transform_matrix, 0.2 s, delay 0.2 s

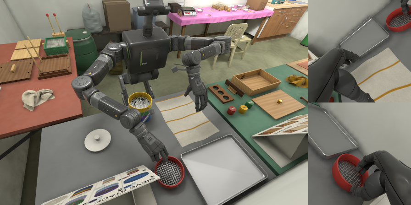R 704 -211 77, 29 13 -95, 87 38 32, 34, tips 15 22 124, 24 71 125, 6 71 125, -10 40 66, -22 39 59. L 540 52 178, 0 0 -100, -100 0 0, 96, tips 15 12 123, 21 -106 124, 4 -106 125, -13 -107 122, -28 -104 102. Base. Camera 952 -387 736, -62 32 -72, 41 91 5
right matrix: -0.405 0.867 0.290 0.704 0.914 0.384 0.129 -0.211 0.000 0.318 -0.948 0.077; gripper: 0.034; thumb: 0.015 0.022 0.124; index: 0.024 0.071 0.125; middle: 0.006 0.071 0.125; ring: -0.010 0.040 0.066; little: -0.022 0.039 0.059
left matrix: 0.001 -1.000 -0.003 0.540 -1.000 -0.001 0.001 0.052 -0.001 0.003 -1.000 0.178; gripper: 0.096; thumb: 0.015 0.012 0.123; index: 0.021 -0.106 0.124; middle: 0.004 -0.106 0.125; ring: -0.013 -0.107 0.122; little: -0.028 -0.104 0.102
base: 0.000 0.000 0.000

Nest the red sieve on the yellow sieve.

right matrix: -0.397 0.871 0.291 0.704 0.918 0.376 0.127 -0.211 0.001 0.317 -0.948 0.062; gripper: 0.024; thumb: 0.015 0.027 0.124; index: 0.023 0.066 0.125; middle: 0.006 0.066 0.125; little: -0.021 0.039 0.059
left matrix: 0.001 -1.000 -0.002 0.540 -1.000 -0.001 0.001 0.052 -0.001 0.002 -1.000 0.179
